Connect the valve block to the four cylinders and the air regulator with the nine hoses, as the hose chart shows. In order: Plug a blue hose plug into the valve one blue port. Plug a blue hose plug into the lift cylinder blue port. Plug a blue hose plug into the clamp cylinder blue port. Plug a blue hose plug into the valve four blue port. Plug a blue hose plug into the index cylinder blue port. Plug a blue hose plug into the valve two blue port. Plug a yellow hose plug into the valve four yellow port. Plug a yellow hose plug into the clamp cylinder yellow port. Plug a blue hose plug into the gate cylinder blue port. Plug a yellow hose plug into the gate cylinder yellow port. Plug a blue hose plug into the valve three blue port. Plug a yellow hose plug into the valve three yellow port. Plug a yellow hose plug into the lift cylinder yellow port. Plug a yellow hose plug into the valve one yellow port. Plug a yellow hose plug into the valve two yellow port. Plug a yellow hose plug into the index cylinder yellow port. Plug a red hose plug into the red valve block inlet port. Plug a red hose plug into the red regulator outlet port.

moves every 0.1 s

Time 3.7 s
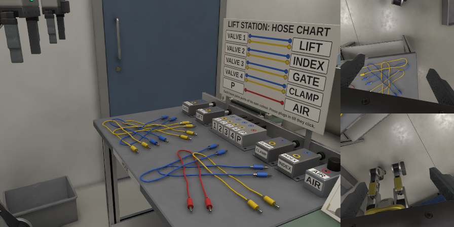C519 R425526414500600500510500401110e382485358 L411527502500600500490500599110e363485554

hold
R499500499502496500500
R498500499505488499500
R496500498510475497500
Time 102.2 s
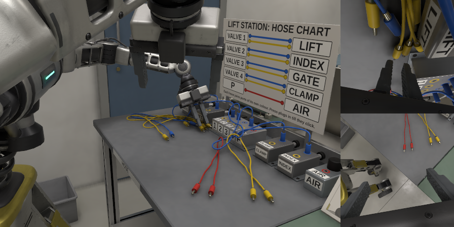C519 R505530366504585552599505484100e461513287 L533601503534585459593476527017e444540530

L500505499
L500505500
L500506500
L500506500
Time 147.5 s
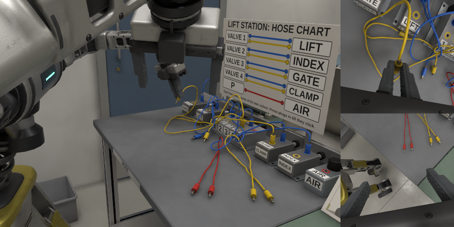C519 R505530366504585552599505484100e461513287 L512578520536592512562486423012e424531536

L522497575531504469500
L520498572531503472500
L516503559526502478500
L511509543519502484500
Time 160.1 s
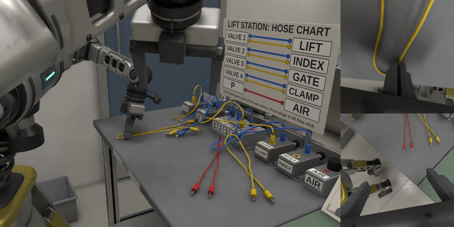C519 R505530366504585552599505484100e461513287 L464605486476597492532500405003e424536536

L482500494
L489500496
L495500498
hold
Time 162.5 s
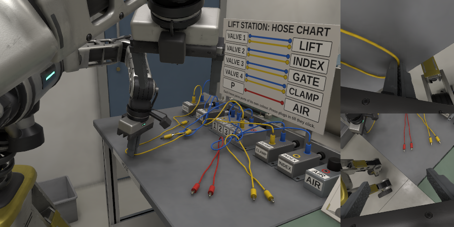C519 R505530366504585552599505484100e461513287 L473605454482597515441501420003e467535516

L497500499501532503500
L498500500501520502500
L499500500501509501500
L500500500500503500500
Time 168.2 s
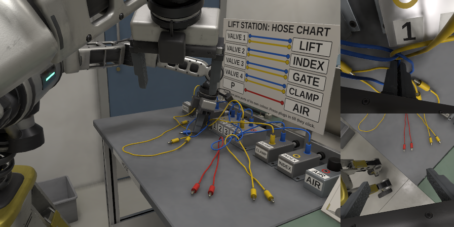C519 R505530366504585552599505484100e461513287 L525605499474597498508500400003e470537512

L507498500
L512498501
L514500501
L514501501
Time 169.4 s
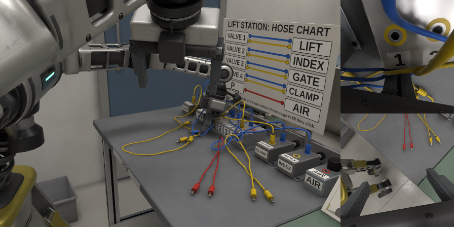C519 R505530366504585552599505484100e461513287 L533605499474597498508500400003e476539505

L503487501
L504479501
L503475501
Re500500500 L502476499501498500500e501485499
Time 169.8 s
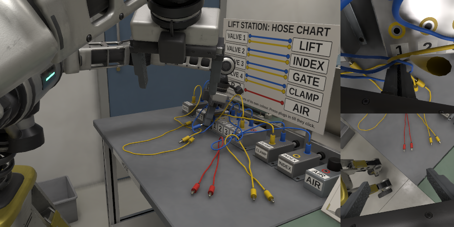C519 R505530366504585552599505484100e461513287 L534597500474597498508500400003e477536504

L501479494501496500500
L501487483500492500500
L501495474499487500500
L501499469499484500500
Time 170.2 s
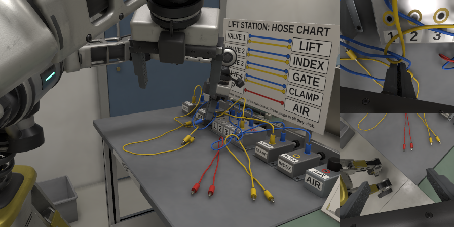C519 R505530366504585552599505484100e461513287 L535592493475597495520500402003e477532504

L501501467500483500500
L501505468500484500500
L502510472499487500500
L501516482499492500500
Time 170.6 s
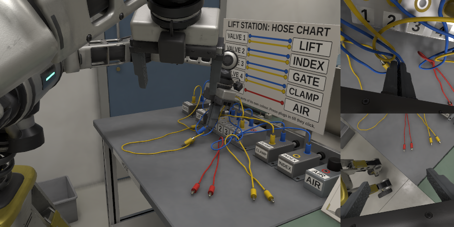C519 R505530366504585552599505484100e461513287 L535594480477597490542500409003e478534502

L501521493499496500500e503506497
L503524500e504507494
L505522503500500500500e505511492
L506516503
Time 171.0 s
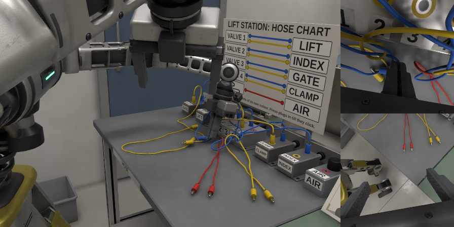C519 R505530366504585552599505484100e461513287 L536603479477597488545500411003e479537500

L505509503
L503504501
hold
hold
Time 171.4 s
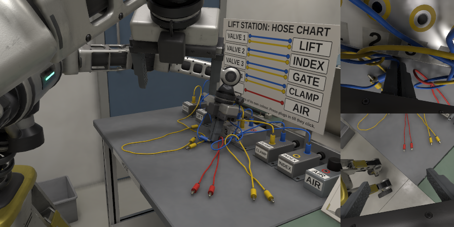C519 R505530366504585552599505484100e461513287 L538605480477597488545500411003e480539498

hold
hold
hold
hold
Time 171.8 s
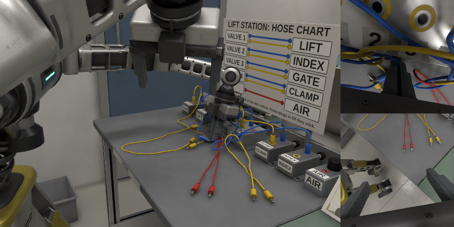C519 R505530366504585552599505484100e461513287 L538605480477597489545500411003e480539498

hold
hold
hold
hold
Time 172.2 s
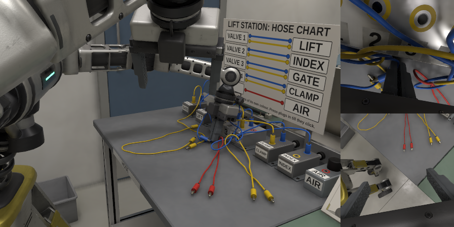C519 R505530366504585552599505484100e461513287 L538605480477597489545500411003e480539498

hold
hold
hold
hold
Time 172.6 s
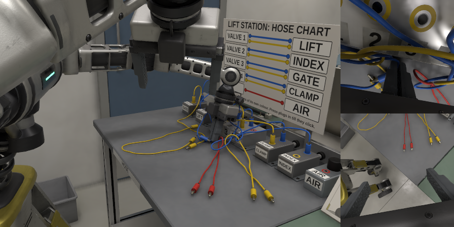C519 R505530366504585552599505484100e461513287 L538605480477597489545500411003e480539498

L501496500
L501490500500499500500
L501485499500494500500
L502485498500489500500
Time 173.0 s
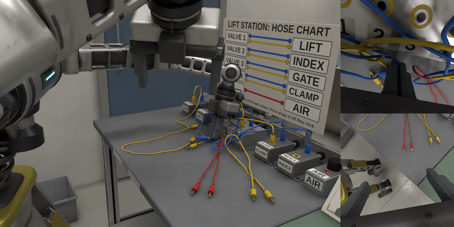C519 R505530366504585552599505484100e461513287 L538601480477597488548500412003e480537499

L502490498500485500500
L502496498500484500500
L502500499500489500500
L501504499
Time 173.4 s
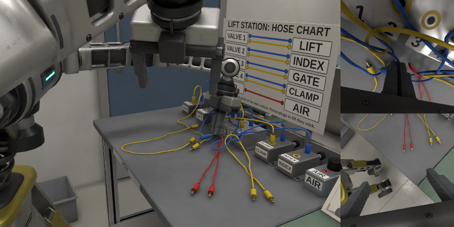C519 R505530366504585552599505484100e461513287 L539599479480597484565500424003e479537500

L500509499500499500500
L500514500
L500514500
L500511500
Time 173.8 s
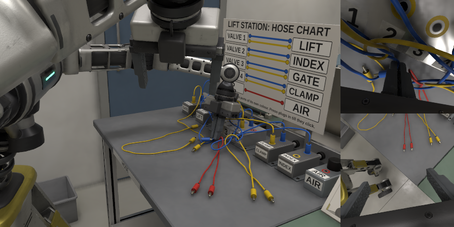C519 R505530366504585552599505484100e461513287 L539604479480597484565500424003e479539500

L500507499
hold
hold
hold
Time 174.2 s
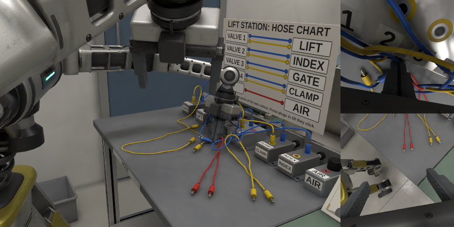C519 R505530366504585552599505484100e461513287 L539605479481597484565500424003e480540499

hold
hold
hold
hold
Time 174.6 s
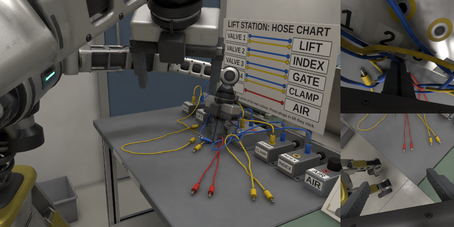C519 R505530366504585552599505484100e461513287 L539605479481597484565500424003e480540499

hold
hold
hold
hold
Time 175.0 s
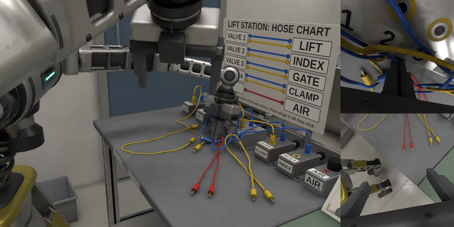C519 R505530366504585552599505484100e461513287 L539605479481597484565500424003e480540499

hold
hold
hold
hold
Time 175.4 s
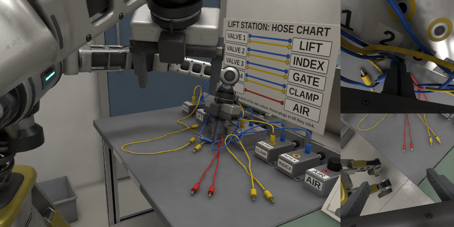C519 R505530366504585552599505484100e461513287 L539605479481597484565500424003e480540499

hold
hold
hold
hold
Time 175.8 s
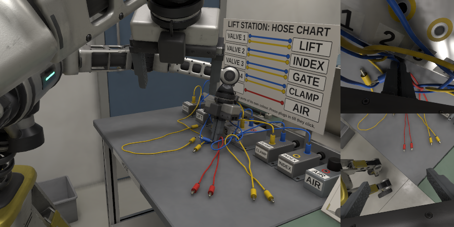C519 R505530366504585552599505484100e461513287 L539605479481597484565500424003e480540499

hold
hold
hold
hold
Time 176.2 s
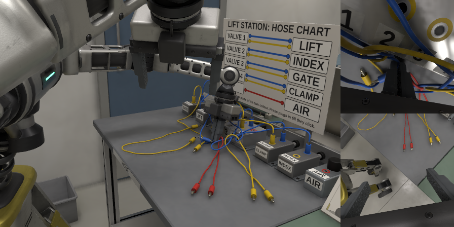C519 R505530366504585552599505484100e461513287 L539605479481597484565500424003e480540499

hold
hold
hold
hold
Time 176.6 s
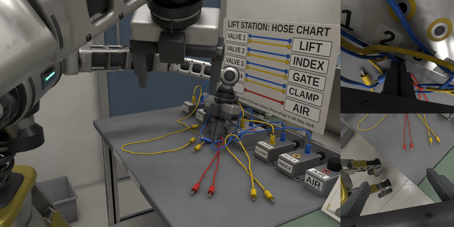C519 R505530366504585552599505484100e461513287 L539605479481597484565500424003e480540499

hold
hold
hold
hold
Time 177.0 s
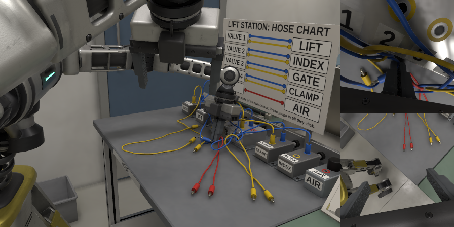C519 R505530366504585552599505484100e461513287 L539605479481597484565500424003e480540499

hold
hold
hold
hold
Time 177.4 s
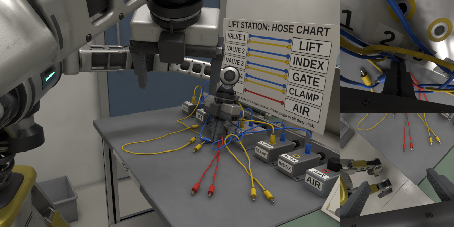C519 R505530366504585552599505484100e461513287 L539605479481597484565500424003e480540499

hold
L499500502500492500500
L498500503500483500500e494495511
L498501505500475500500
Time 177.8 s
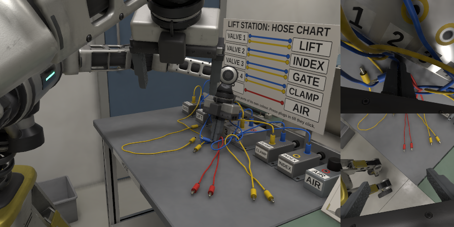C519 R505530366504585552599505484100e461513287 L539605480483597482574500432003e478539502

L498501507500471500500
L498500507499474500500
L498500505499480500500
L499500503500488500500
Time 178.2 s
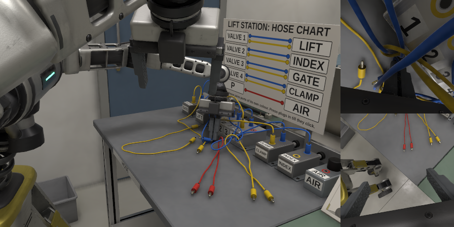C519 R505530366504585552599505484100e461513287 L538605482491597476593500464003e473539508

hold
hold
hold
hold
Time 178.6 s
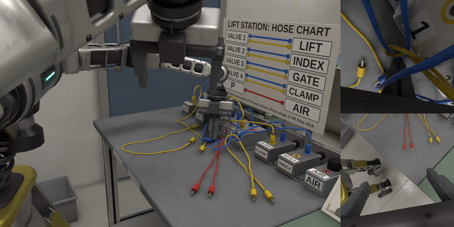C519 R505530366504585552599505484100e461513287 L538605482492597476595500467003e473539509

hold
hold
hold
hold
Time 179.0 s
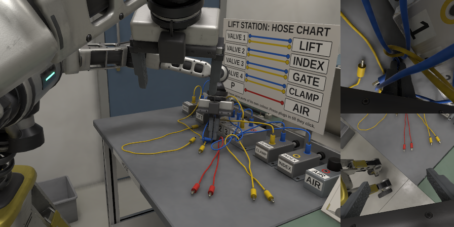C519 R505530366504585552599505484100e461513287 L538605482491597476595500467003e473539509

hold
L500501500500500500523
hold
hold
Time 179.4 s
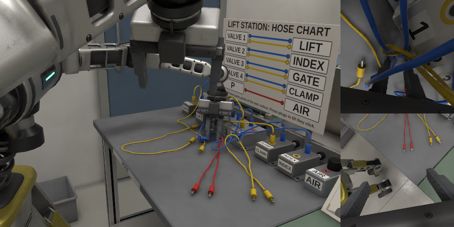C519 R505530366504585552599505484100e461513287 L538605482492597476595500467026e473539509

hold
L500499500
L500494500
L500485500
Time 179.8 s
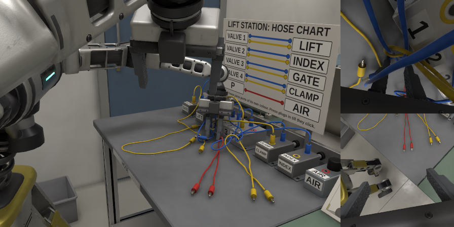C519 R505530366504585552599505484100e461513287 L538604482491597476594500467026e473538509

L500469500
L500456500e499478502
L500450500e499476501
L500451499500503501500e500479497
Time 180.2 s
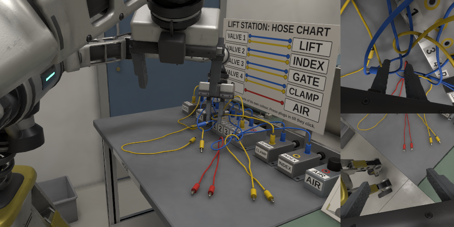C519 R505530366504585552599505484100e461513287 L538588482492597476594500467026e472531510

L500461498500515501500e507483489
L499474497501529502500e513488481
L499487496500541503500e519495473
L499498495498549505504e521501466
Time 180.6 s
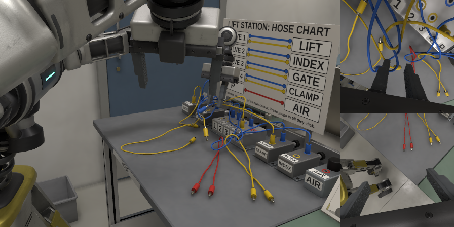C519 R505530366504585552599505484100e461513287 L538576481481596482575502434026e477525503

L498511495496551506500e523509464
L498522496494547507500e518515465
L498532497495533506500e513518473
L500535498497518503500
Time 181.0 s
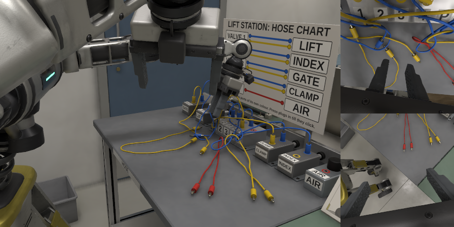C519 R505530366504585552599505484100e461513287 L537584479464593493521501402030e485531489

L500531500
L500523501
L500512500
hold
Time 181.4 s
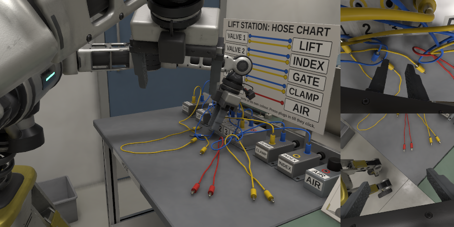C519 R505530366504585552599505484100e461513287 L537594479463593494515500401030e486536487

hold
hold
hold
hold
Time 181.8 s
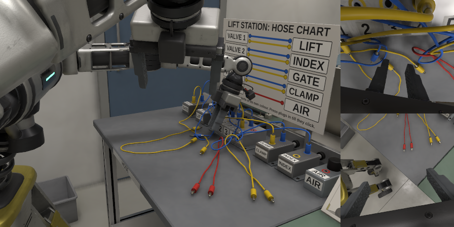C519 R505530366504585552599505484100e461513287 L537594479463593494515500401030e486536487

hold
hold
hold
hold
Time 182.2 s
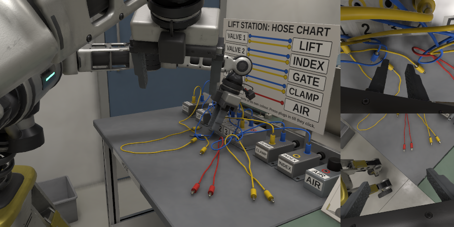C519 R505530366504585552599505484100e461513287 L537594479463593494515500401030e486536487

hold
L498500505500501500492
L496500510500503501500
L494500515500504501500
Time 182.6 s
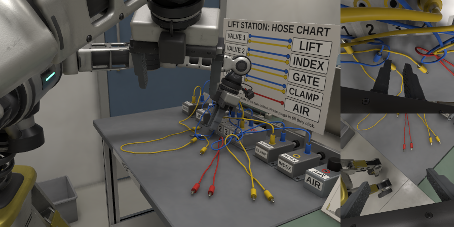C519 R505530366504585552599505484100e461513287 L536594481462593495513500401022e485536489

L493501518500504501500
L492501520500504501500
L492502518500503501500
L494504512500502500500
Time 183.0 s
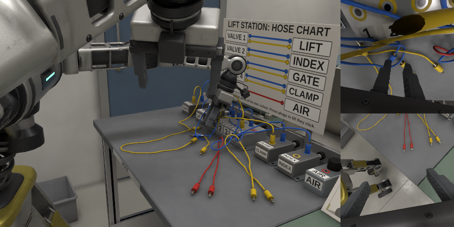C519 R505530366504585552599505484100e461513287 L533594489461592497508500400022e483536494

L496507505
L494512501
L491518500
L490521500
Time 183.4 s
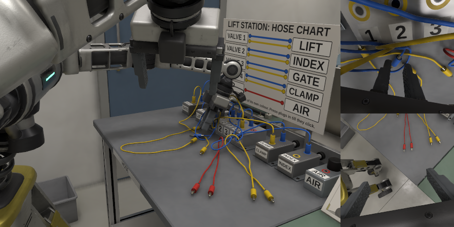C519 R505530366504585552599505484100e461513287 L530599491461592497507500400022e480538498

L490520499
L492514499e496501507
L494509500e497500505
hold
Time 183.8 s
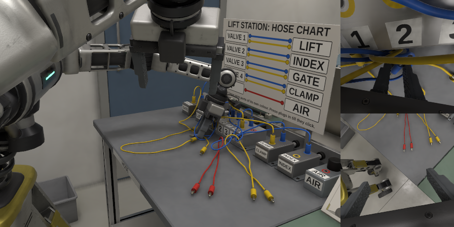C519 R505530366504585552599505484100e461513287 L527605490461592497507500400022e478539502

hold
hold
L498503500500500501490
L498503500500500501490
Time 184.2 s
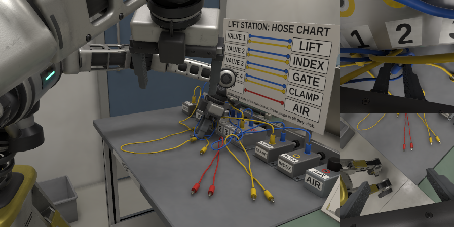C519 R505530366504585552599505484100e461513287 L527605491461592498507501400015e478539502

L499503498499500501486
hold
hold
hold
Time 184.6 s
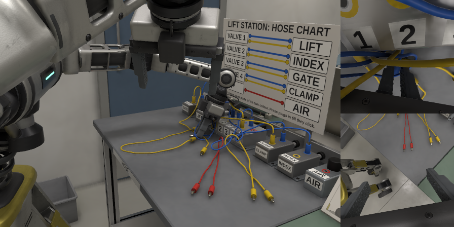C519 R505530366504585552599505484100e461513287 L527605491461592498507501400012e478540502

hold
hold
L499498498
L501493498
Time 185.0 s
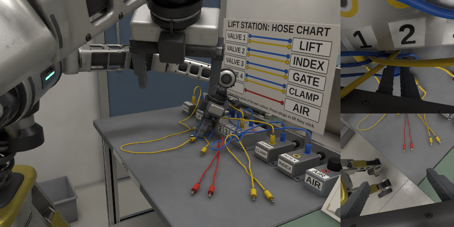C519 R505530366504585552599505484100e461513287 L527605490461592498507500400012e478539502

L507488499
L512486500
L514487501
L512487501
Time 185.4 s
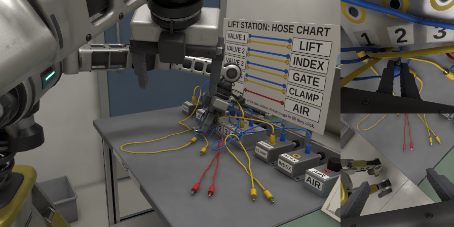C519 R505530366504585552599505484100e461513287 L531600490461592497507500400012e481538497

L507486501
L502484500
L500486500
L500489501
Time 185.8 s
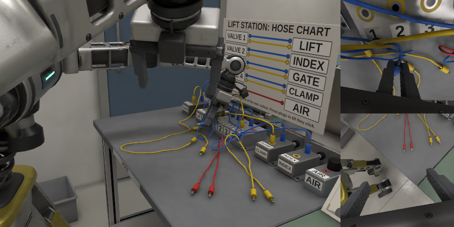C519 R505530366504585552599505484100e461513287 L532594491461592497507500400012e482536495

L500494500
hold
hold
L500500500
